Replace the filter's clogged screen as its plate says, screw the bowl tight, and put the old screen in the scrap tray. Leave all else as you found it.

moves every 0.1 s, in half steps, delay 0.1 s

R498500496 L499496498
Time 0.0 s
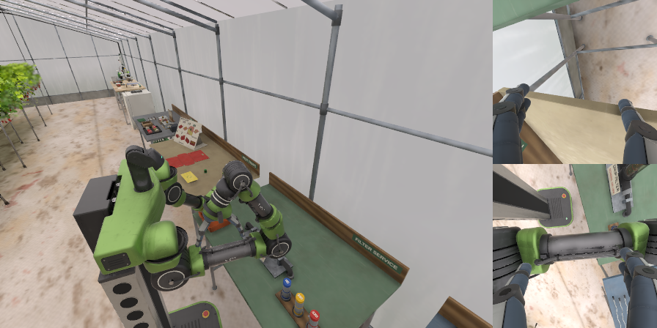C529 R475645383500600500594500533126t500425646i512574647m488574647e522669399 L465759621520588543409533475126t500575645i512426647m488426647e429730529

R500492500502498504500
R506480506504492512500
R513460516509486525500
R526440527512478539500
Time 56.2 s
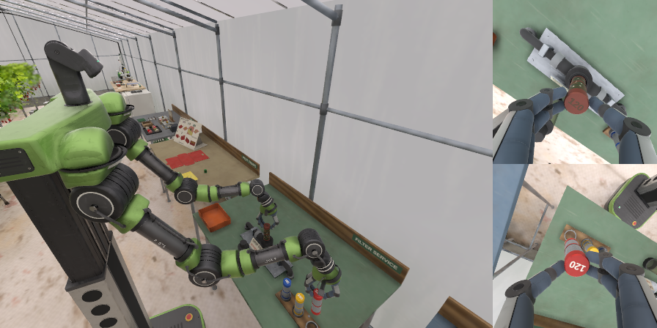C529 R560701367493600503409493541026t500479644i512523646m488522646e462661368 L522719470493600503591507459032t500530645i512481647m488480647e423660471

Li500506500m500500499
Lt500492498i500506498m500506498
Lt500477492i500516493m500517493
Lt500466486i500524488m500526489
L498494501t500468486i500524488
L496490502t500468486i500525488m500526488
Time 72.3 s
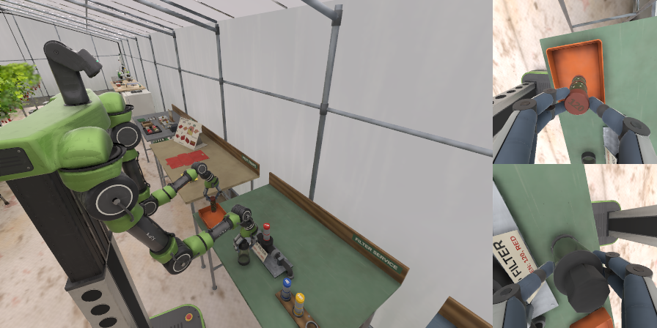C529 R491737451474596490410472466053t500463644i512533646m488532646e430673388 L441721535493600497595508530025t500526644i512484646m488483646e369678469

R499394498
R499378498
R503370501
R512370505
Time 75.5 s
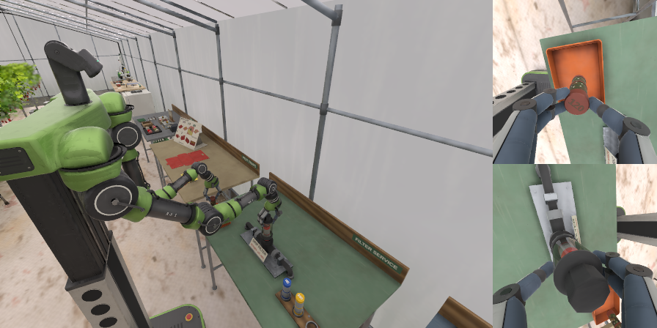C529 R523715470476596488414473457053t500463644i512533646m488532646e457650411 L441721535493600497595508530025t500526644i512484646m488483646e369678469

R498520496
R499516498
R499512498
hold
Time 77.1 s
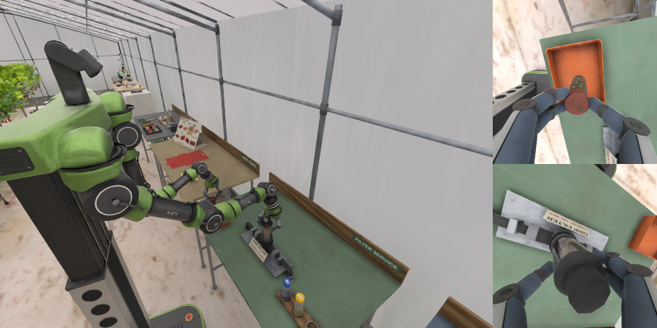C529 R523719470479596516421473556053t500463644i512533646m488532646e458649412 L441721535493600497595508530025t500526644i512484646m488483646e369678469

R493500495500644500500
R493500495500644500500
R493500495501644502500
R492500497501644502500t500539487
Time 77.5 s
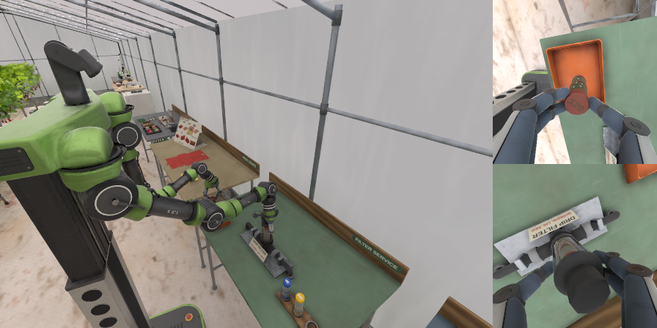C529 R523720470498596527488473596053t500463644i512533646m488532646e459648413 L441721534493600497595508530025t500526644i512484646m488483646e369678469

R492500497501644502500
R493500499501644502500
R493500499501644502500
R494500501503646501500
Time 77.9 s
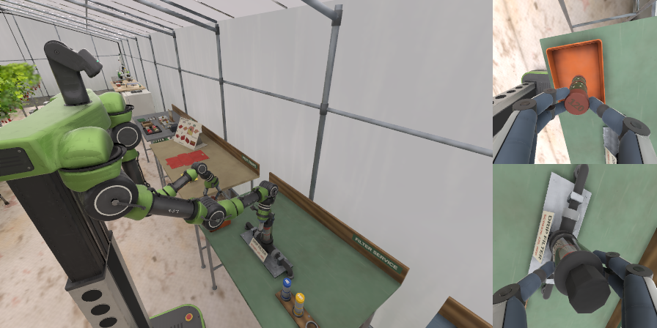C529 R523720469518596520562473574053t500463644i512533646m488532646e460646414 L441721534493600497595508530025t500526644i512484646m488483646e369678469

R494500501503646501500
R495500503502646499500
R495500503502644499500
R497500504502644499500
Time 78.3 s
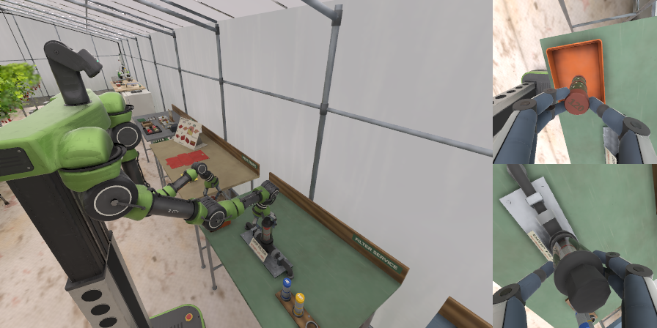C529 R523720470527596500596473504053t500463644i512533646m488532646e461646413 L441721534493600497595508530025t500526644i512484646m488483646e369678469

R497500504502646499500
R499500503502646499500
R499500503502642499500
R499500503502624499500
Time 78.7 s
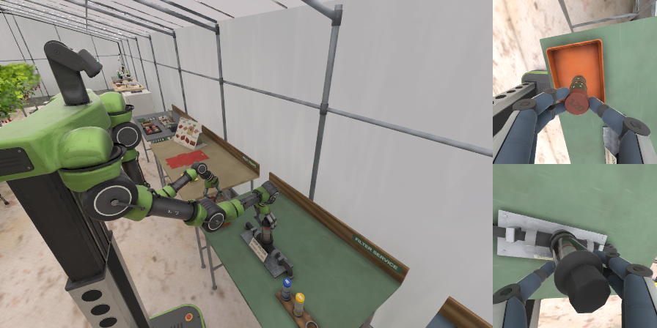C529 R522720470518596480568473432053t500463644i512533646m488532646e460647412 L441721534493600497595508530025t500526644i512484646m488483646e369678469

R498500501502598499500
R498498501501562497500
hold
hold
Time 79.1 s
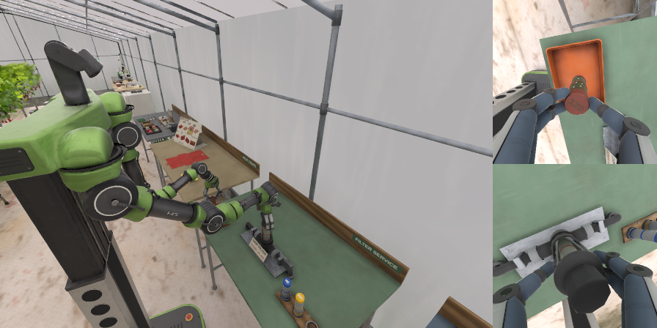C529 R522720470506596474525474407052t500463644i512533646m488532646e459649411 L441721534492600497595508530025t500526644i512484646m488483646e369678469

hold
hold
R497496499500500500500
Li500531482
hold
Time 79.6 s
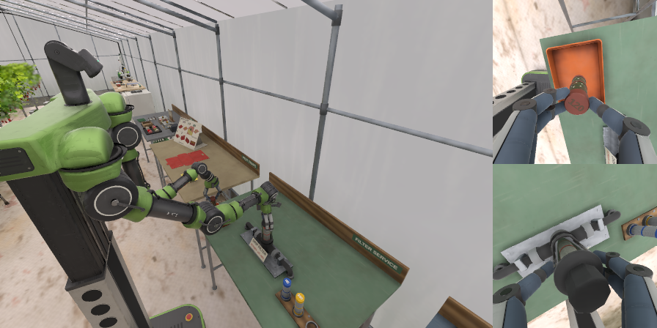C529 R522720470505596474522474406052t500463644i512533646m488532646e459649411 L441720534492600497595508530025t500526644i512484646m488483646e369678469

hold
R497498499499498498500t500533490i500471491m500472491
R497500499499496498500t500514498i500487498m500488498
R497500499499494498500t500499500i500501500m500501500
R497498499501490497500t500498500i500502500m500502500
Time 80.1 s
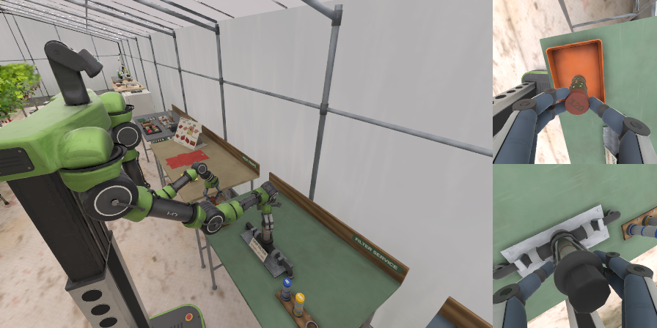C529 R522720470505596474523473406054t500462645i512534647m488533646e459649411 L441720534493600497595508530025t500526644i512484646m488483646e369678469

R497496499502470499500t500497500i500502500m500502500
R499494498502444499500t500496500i500502500m500503500
R500494496502406499500t500495500i500506500m500508500
R500494496502376499500t500497501i500506500m500508500
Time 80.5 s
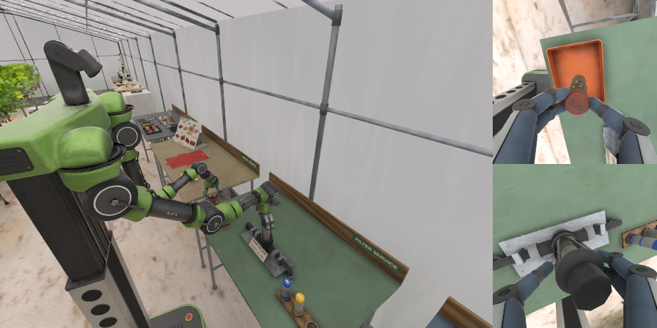C529 R522720470510597476540474412062t500459645i512539647m488537647e459649411 L441721535493600497595508530025t500526644i512484646m488483646e369678469

R499496494502354499500m500507500
R497498495500346500500i500501500m500502500
R496498493500344500500
R496498493499344503500m500499500
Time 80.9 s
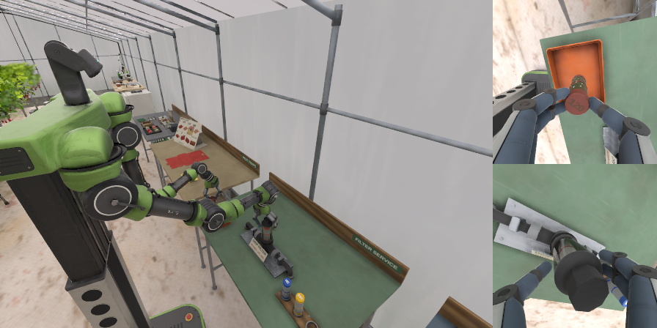C529 R522719470525596491591473468070t500457645i512543647m488544647e460647412 L441721535493600497595508530025t500526644i512484646m488483646e369678469

R496496493499346503500
R499498494498346501500m500499500
R499498494500346500500
R499498494500344500500
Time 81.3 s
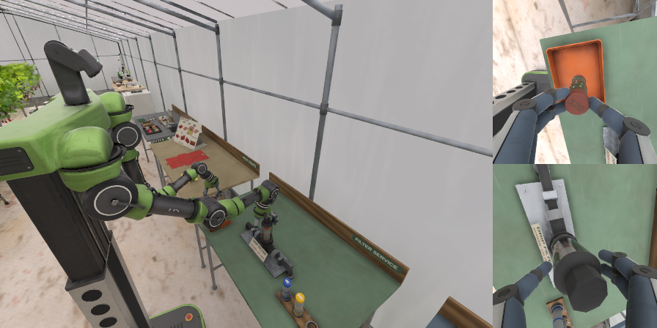C529 R523719470522596514582474551069t500457645i512543647m488543647e461645413 L441721535493600497595508530025t500526644i512484646m488483646e369678469

R499498494498344501500
R500498496498344501500
R500498496497344499500
R501498497499344498500
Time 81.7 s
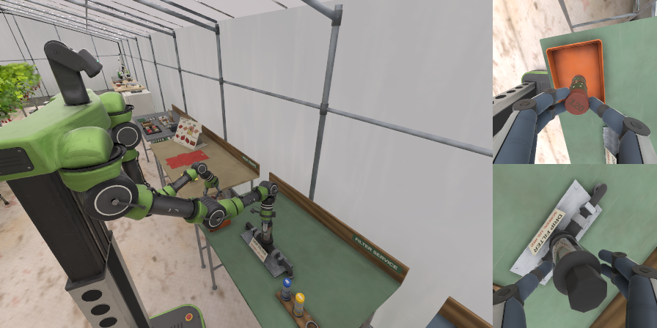C529 R523719470503596526513474596069t500457645i512543647m488543647e461645414 L441721535493600497595508530025t500526644i512484646m488483646e369678469

R501498497499344498500
R501498497500344500500
R502498499499344498500
R501500497499346498500
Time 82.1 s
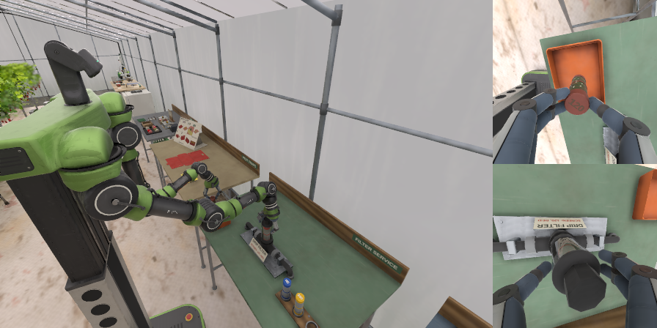C529 R523719470482596519433473570069t500457645i512543647m488543647e459648413 L441721535493600497595508530025t500526644i512484646m488483646e369678469

R500498500499346498500
R500498500499350498500
R500498500501366497500
R500498500502392499500
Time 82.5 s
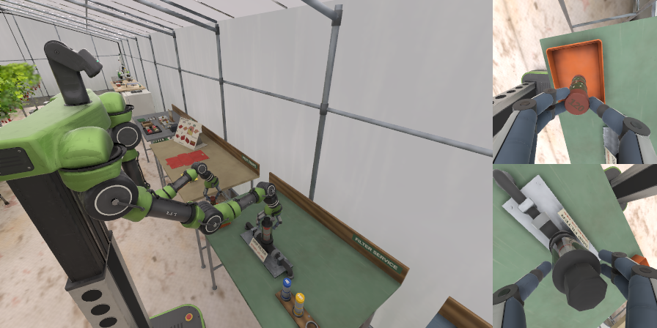C529 R523719470474596498404474494069t500457645i512543647m488543647e457650411 L441721535493600497595508530025t500526644i512484646m488483646e369678469

R499498498502432499500
hold
hold
R498498496500498500500
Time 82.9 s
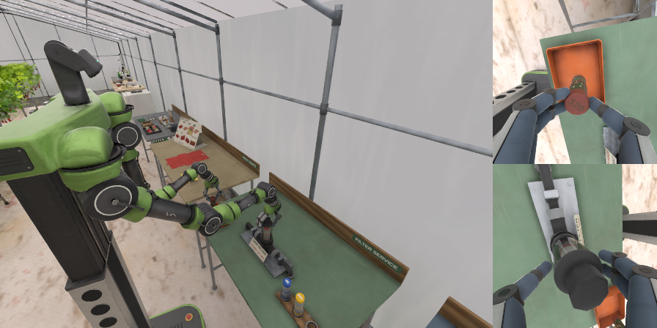C529 R523719470477597489413474457069t500457645i512543647m488543647e457651410 L441721535493600497595508530025t500526644i512484646m488483646e369678469

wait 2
Rt500505500i500495500m500495500
R498498496500502500500
R498498496500504500500t500505500i500495500m500495500
Rt500505500i500495500m500495500
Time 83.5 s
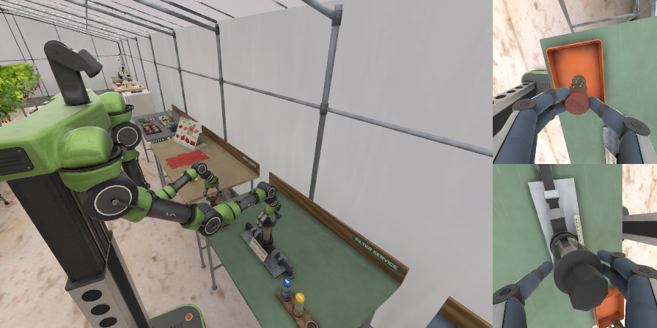C529 R523719470477597489413474457063t500460646i512540647m488540647e457651410 L441721535493600497595508530025t500526644i512484646m488483646e369678469

R498498496500504500500t500500499i500495500m500495500
R498498496500508500500t500499500i500495500m500495500
R498498496500526500500t500499500i500500499m500495500
R498498496500552500500t500509499i500495499m500495499
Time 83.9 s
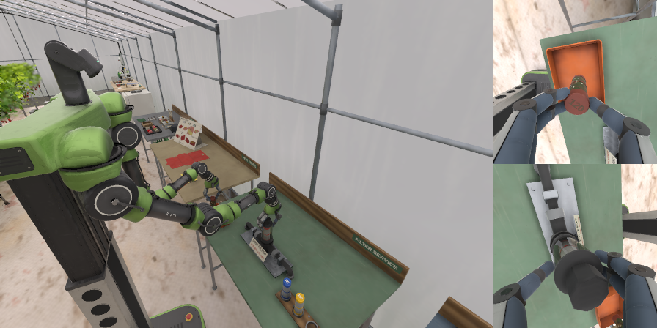C529 R523719470476597489412474460058t500460645i512536647m488536647e457651410 L441721535493600497595508530025t500526644i512484646m488483646e369678469

R497498495500590500500t500525495i500484497m500484497
R499500494500624500500t500538487i500472493m500474493
R498498492500644500500t500541484i500470491m500471491
R495498491500654500500t500541484i500469491m500470491
